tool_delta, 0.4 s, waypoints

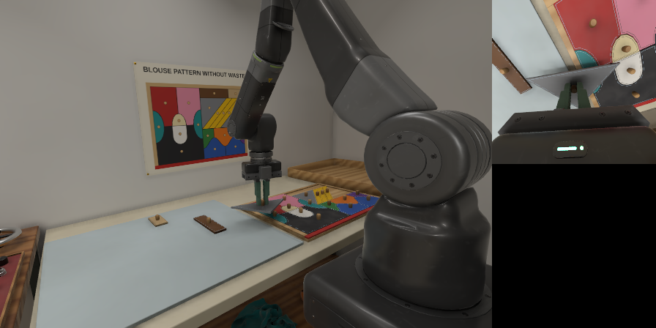R 39 252 738, -1 100 0, 97 1 26, 12. Base. Camera 1128, -1 18 98, 100 4 0

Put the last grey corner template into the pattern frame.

R558637499499500456488 B500500500
